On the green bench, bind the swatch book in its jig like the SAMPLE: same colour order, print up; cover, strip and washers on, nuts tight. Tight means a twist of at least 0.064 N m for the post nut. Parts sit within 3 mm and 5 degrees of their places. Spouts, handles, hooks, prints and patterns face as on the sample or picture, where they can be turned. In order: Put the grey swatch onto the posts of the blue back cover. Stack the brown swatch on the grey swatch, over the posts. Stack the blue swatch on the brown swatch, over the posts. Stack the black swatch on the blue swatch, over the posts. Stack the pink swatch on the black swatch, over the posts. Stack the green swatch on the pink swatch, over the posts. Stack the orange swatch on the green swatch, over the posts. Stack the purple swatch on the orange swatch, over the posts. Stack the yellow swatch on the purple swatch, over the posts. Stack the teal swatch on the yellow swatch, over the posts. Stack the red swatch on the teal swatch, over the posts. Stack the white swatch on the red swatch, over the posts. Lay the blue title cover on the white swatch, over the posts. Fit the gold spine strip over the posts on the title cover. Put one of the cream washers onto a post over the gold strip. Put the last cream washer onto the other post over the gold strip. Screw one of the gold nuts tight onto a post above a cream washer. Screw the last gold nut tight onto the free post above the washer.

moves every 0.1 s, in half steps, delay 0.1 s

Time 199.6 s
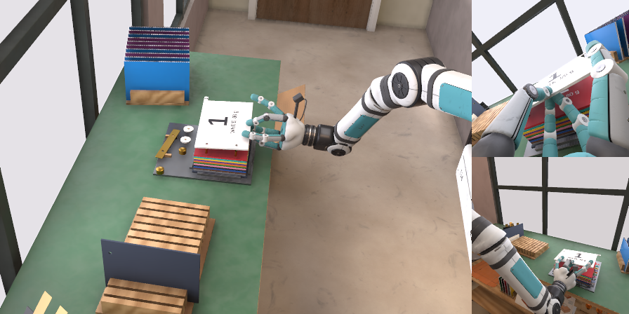C538 R524743598401492509493599514002t500492646i589471645m506507646r494507646l447483653e609666536

R501506497
R501506497
R501506497503500501500
R503506497504500500500
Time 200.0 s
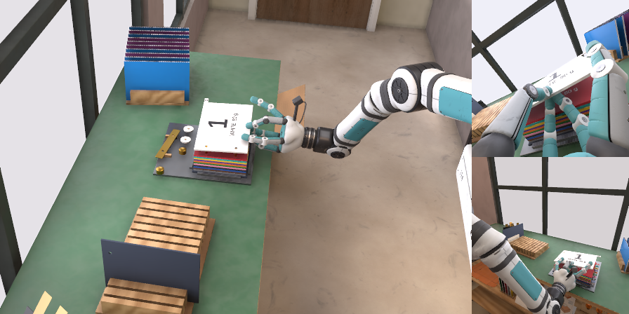C538 R524745598401492509494599515002t500492646i589471645m506507646r494507646l447483653e610669535

R503504497
hold
R501498497
R501498497
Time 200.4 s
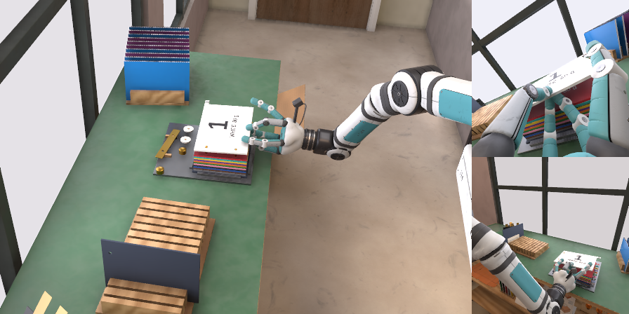C538 R524746598401492509494598517002t500492646i589471645m506508646r494507646l447483653e610670535

hold
hold
Rt500507493m500499500r500499500l514505499
Rt500492500r500499500
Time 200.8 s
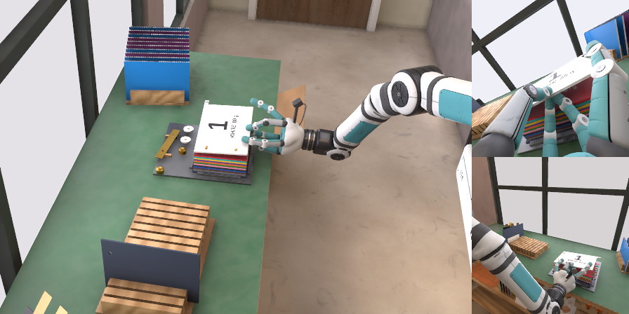C538 R524747598401492509494598517002t500492646i589471645m506508646r494507646l447483653e610671535

Rt500492500r500499500l514504498
Rt500491499r501499499l511503498
Rt500491499m498499498l514505497
Rt500497500m496498497l513506496
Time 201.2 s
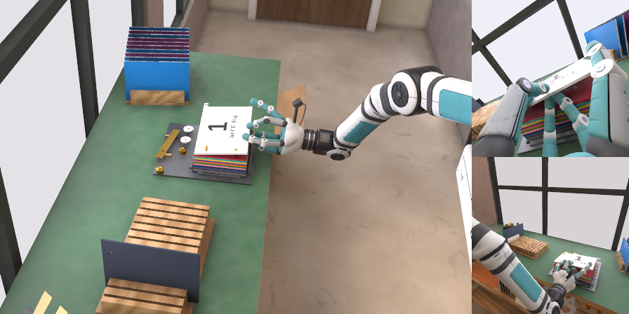C538 R524746598401492509494598517010t500482645i589471645m507508647r493508647l463487651e610671535

Rt500501501m495498497l513507496
Rm497498498r502498499l509507496
Rm499499499r503498498l505506497
Rm499499500r504496498l499506498
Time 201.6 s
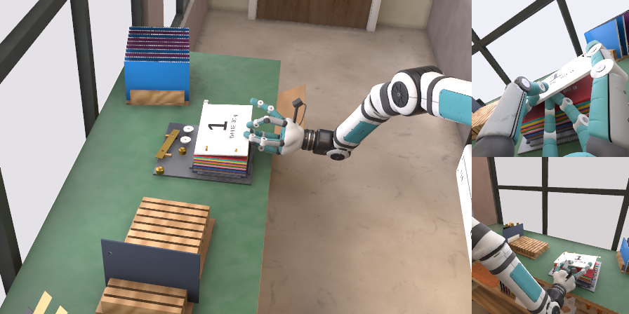C538 R524746598401492508494598517010t500482645i589471645m506508646r493508647l474490649e610671535

hold
hold
R505500498
R510502498
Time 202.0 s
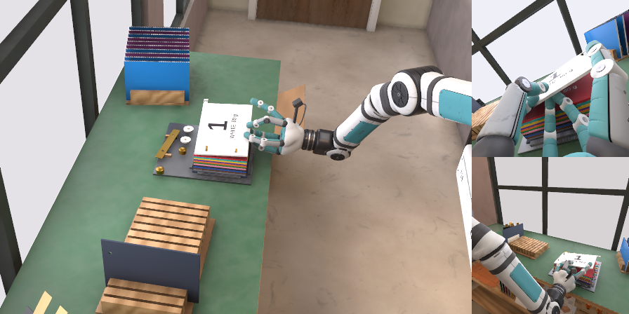C538 R524747598401492509494598517010t500482645i589471645m507508647r493508647l472491648e610671535

R514506498
R519508498
R524510496502500499500
R524510496m498497498r501497497l502500498
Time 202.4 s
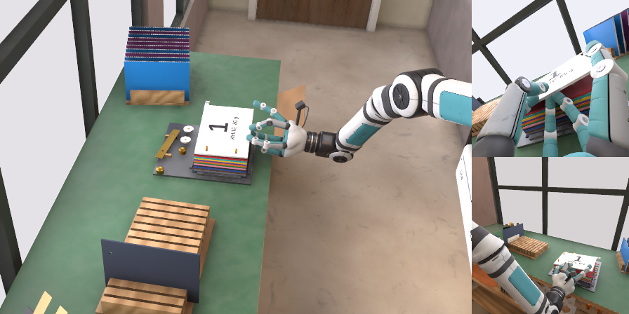C538 R526749598401492509494598517012t500482645i589471645m507510648r494509648l471491648e611672535

R516504497m497496497r500497497l502499498
R505500498r501499499l502498498
Rt500499501m499500500r501501501l500499500
Rt500498501r501502501
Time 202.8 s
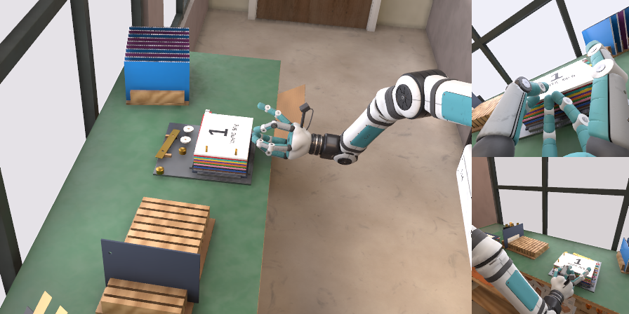C538 R529750598401493509494598517009t500482645i589471645m506507646r493506646l474491646e613673535

hold
Rm499500500
R503498497t500502500i524492484m501503500r499505500l453486504
R510500493500502496500t500504500r499504500l414473483
R517496488501502493500t500504500
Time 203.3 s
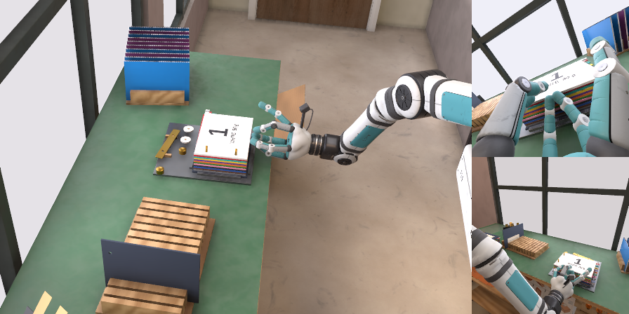C538 R529750597401493509495598518012t500481646i601467638m507509647r492509646l450484652e613673535

R514482476502500490500t500501500
R505472463509496487500t500502498i501500500m498498498r502498498l488496490
R489466457526484484500t500502500i501500499m500501500r500501500l496498496
R476468452538472483500l498499498
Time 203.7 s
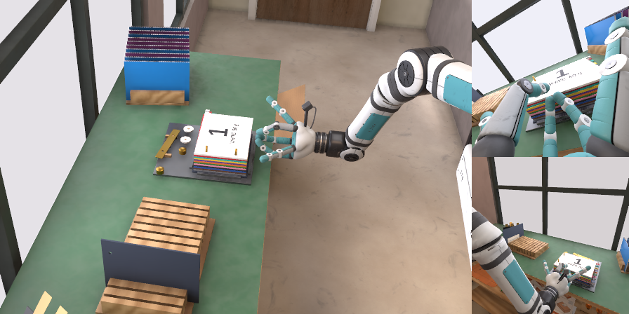C538 R531747591400501507503597523011t500485645i613463629m507510646r492510646l389464631e612660539

R466468443546464486500
R461468432551460490500i503499497
R459470424550456495500
R460470421550454499500
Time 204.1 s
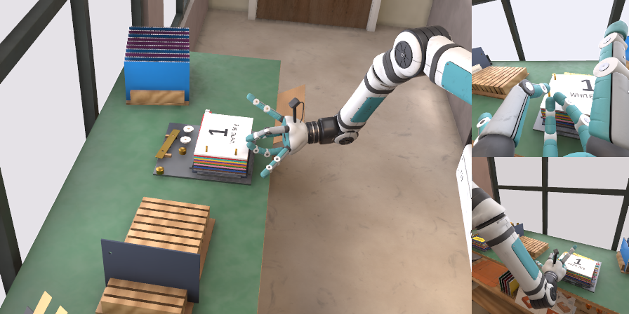C538 R523741578402512483501583556012t500486646i611464631m508511647r492511646l387463629e607649538

R460472421549454502500
R458474422548452505500
R458476420547452507500
R460476421547450507500
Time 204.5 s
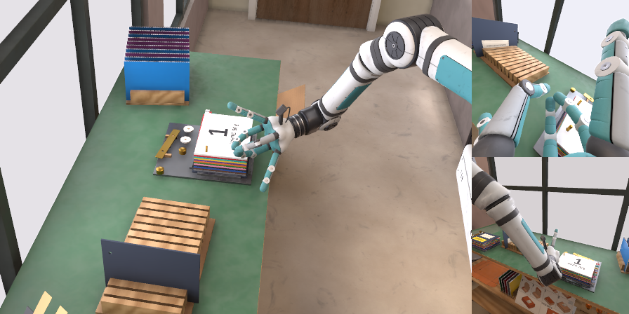C538 R514736560413522456475556579012t500486646i612464630m508511647r492512646l387463629e600641535

R462476421545450508500
R460476421542450512500
R460478421541448512500
R463480422541448512500
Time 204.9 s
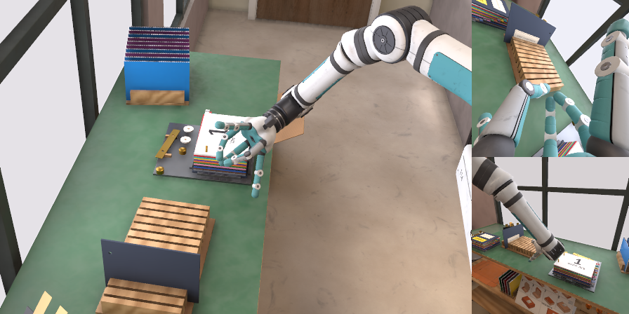C538 R506732543431534436442526577012t500486646i612464630m508511647r492512646l387463629e591635529

R464478424540448515500
R464478424540446515500
R464478424539446513500
R463480422537446514500
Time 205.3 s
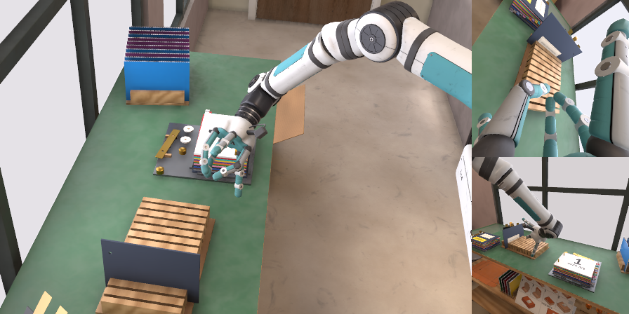C538 R498728526455550426414498551012t500486646i612464630m508511647r492512646l387463629e582630520

R464480424538446516500
R465480426538446516500
R465480426537446514500
R465484426535446515500
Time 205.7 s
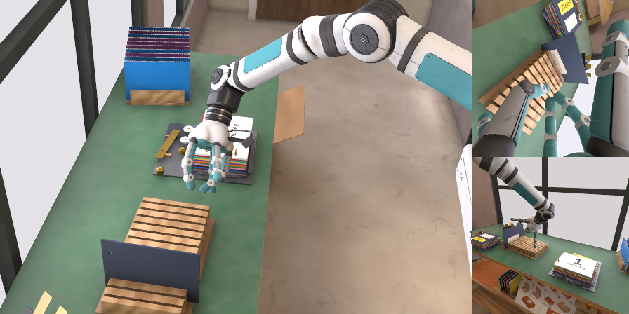C538 R491725510478567429403478509012t500486646i612464630m508511647r492512646l387463629e573624508

R465484426535446515500
R466484425535446515500
R467484427535444515500
R468486429535444515500
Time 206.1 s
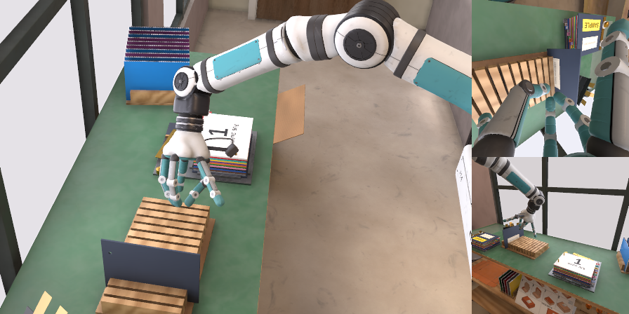C538 R483722494497583444412471463012t500486646i612464630m508511647r492512646l387463629e566619494

R469488431536446517500
R470490432533446516500
R473492435533444516500
R473496440533446516500
